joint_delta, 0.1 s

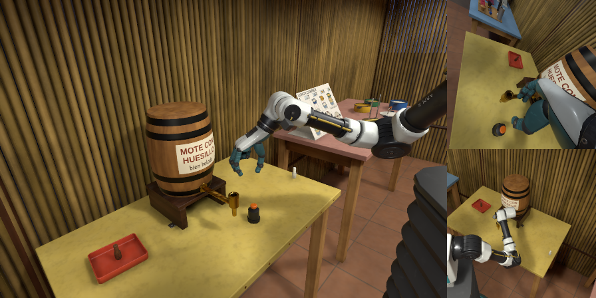R joints 7 38 110 43 -76 -3, 470 -360 233, 0 0 -100, 96 28 0, 40, tips 15 19 124, 24 74 125, 6 75 125, -10 41 66, -21 39 60. Torso joints 456. Base. Camera 414 359 621, 17 -90 -40, -99 -16 -5

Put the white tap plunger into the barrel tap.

R403596499501616615501t500500500m500500500r500500500l500500500 B500500500
